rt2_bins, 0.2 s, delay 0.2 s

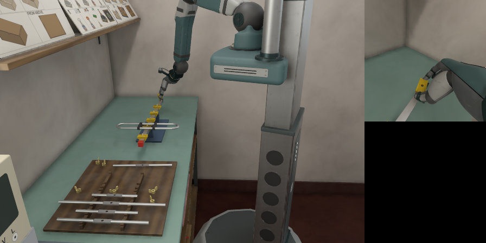R 599 -224 114, 39 25 -88, 54 -84 0, 22, tips 15 21 125, 15 71 125, 6 45 63. Base. Camera -258 1147 623, 43 -82 -39, -89 -46 -3

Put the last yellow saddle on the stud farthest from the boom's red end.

0 128 128 123 130 129 128 236 128 128 128 128 128 128 128 128 128 128 128 128
